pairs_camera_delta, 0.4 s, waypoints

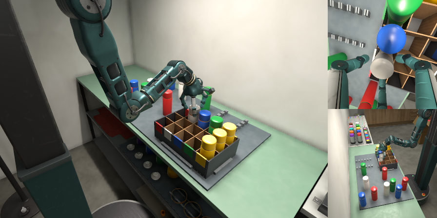R 147 -2 902, 14 81 57, -90 34 -27, 71, tips 0 -44 152, 38 22 153, -37 22 153. Base. Camera 632, 0 -85 -52

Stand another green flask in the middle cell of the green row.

position x=+9 y=-56 z=-15 rotation rx=+0.3 ry=-0.2 rz=-0.7 grip=+5 thumb thumb_x=+0 thumb_y=-2 thumb_z=+0 index index_x=+2 index_y=+1 index_z=+0 middle middle_x=-3 middle_y=+1 middle_z=+0 | base forward=+0 left=+0 turn_left=+0.0
